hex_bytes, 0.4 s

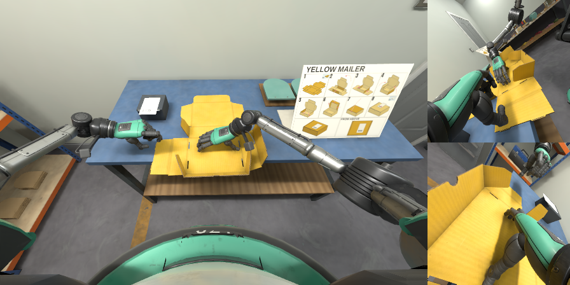R 20 567 356, -3 100 2, -100 -3 -1, 96, tips 15 -37 105, 21 130 107, 4 129 108, -12 131 105, -31 125 84. L -225 483 332, 47 88 6, -87 48 -12, 28, tips 16 -17 106, 16 -77 107, 6 -44 74, -10 -40 66, -22 -39 60. Base. Head -1 52. Camera 564, 0 82 58, 100 0 0

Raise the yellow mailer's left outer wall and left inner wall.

8008008008008008000008008008008008008007FD80E7FC8008008008008008008AC8997C588D81C87EB4D800800800800800800800800800800800800800800800800800800800800
